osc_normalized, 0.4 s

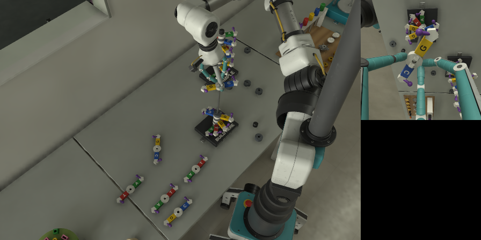R 334 -224 1065, -16 -16 -97, 56 -83 4, 21, tips 0 -36 199, 7 4 200, -6 3 199. Base. Camera 151 492 1936, 24 -49 -84, -93 -37 -6

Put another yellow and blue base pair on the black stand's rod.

[0.001, -0.001, -0.075, 0.000, 0.000, 0.000, 0.93, 0.000, 0.000, 0.000, 0.000, 0.000, 0.000, 0.000, 0.000, 0.000, 0.000, 0.000, 0.000]
